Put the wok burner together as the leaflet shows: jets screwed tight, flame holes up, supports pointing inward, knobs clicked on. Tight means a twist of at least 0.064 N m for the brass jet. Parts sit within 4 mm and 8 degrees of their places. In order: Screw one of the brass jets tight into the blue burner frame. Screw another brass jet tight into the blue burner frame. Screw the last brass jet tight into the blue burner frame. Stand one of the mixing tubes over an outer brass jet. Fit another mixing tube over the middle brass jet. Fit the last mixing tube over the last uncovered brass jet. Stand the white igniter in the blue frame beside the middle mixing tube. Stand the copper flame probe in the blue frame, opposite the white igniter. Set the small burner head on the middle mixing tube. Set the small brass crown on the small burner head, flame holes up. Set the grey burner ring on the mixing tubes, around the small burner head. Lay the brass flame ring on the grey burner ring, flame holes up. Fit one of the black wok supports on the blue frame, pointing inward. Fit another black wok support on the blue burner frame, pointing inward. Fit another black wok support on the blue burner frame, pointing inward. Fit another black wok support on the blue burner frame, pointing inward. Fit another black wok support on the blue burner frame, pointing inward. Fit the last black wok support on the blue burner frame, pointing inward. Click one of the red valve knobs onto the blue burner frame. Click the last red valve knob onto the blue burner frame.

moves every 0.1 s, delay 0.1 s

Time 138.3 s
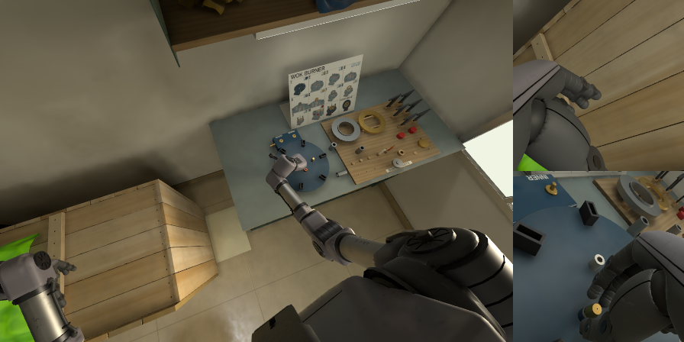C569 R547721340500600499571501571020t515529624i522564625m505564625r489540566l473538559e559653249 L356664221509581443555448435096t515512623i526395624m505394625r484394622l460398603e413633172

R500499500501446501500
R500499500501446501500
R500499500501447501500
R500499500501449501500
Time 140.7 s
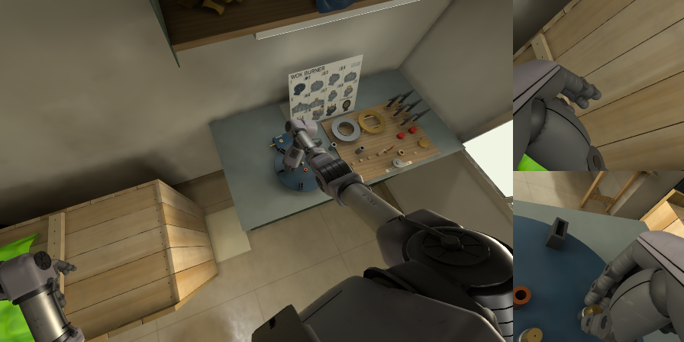C569 R547721340500600500455500411007t515534625i521556626m505554625r489540564l473538558e560633295 L357664221509581443555448435096t515512623i526395624m505394625r484394622l460398603e413633172

R500500500500512500500r500500497
R500500500500533500500t502512496l500500498
R500501500500549500500m500496498r500500497l500500498
R500500500500554501500t502513496i499493498l500500498
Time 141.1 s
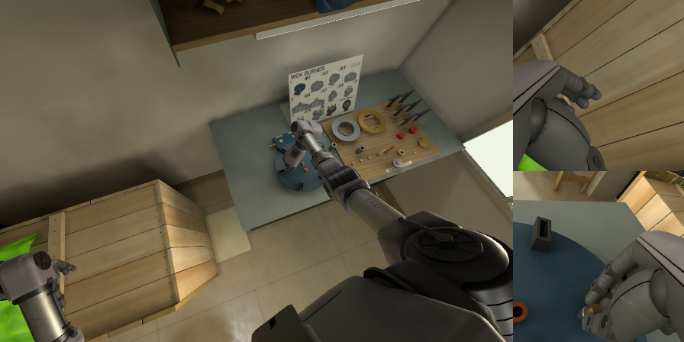C569 R547721340501600500431501428006t515535624i521556625m505554625r489540561l473538555e566636291 L356664221509581443555448435096t515512623i526395624m505394625r484394622l460398603e413633172

R500500499500555501500t502514496i499492497m500494497r500501497l500501498
R500500499500557501500i499491497l500501498
R499500499500556501500r500501498l500501498
R499500499501556501500t501514495r500501498l500501498
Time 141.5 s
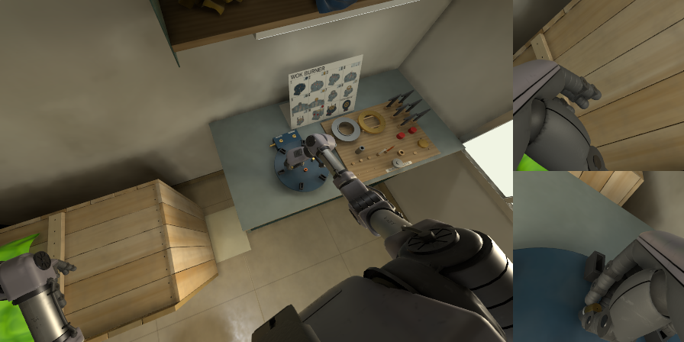C569 R547721340501600499400501499005t515535624i521556625m505554625r488541558l473539553e587643273 L356664221509582443555448435096t515512623i526395624m505394625r484394622l460398603e413633172

R499500500501555501500
R500500500501553501500
R500500500501554501500
R499500500501552500500
